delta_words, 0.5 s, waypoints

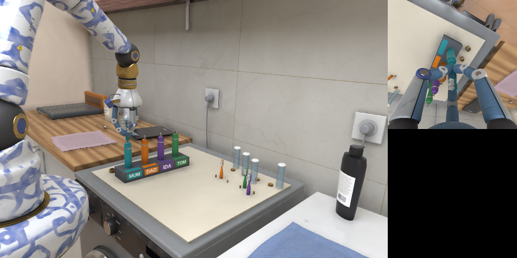R -214 270 940, -4 100 6, -59 -7 81, 4, tips 0 -9 145, 8 5 146, -9 6 146. Base. Camera 441, 1 26 97, 100 -3 0

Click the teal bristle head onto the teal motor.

R down 15 tipaway 0 open 35t500527480i463481463m537479463 B500500500
